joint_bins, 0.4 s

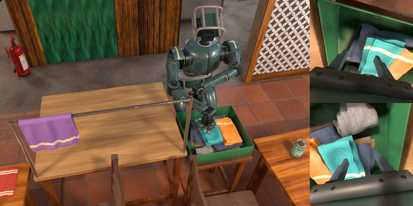R joints 89 20 -88 52 91 -98 -147, 586 -175 822, -13 -2 -99, -1 -100 2, 72. L joints 104 -19 -106 61 102 -76 77, 454 -175 839, 18 0 -98, 2 100 0, 72. Torso joints 254. Base. Camera 1687 -776 2242, -70 18 -69, 23 97 1

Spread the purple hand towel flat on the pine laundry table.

129 128 130 127 129 126 127 168 130 128 129 128 128 126 128 168 128 128 128 128
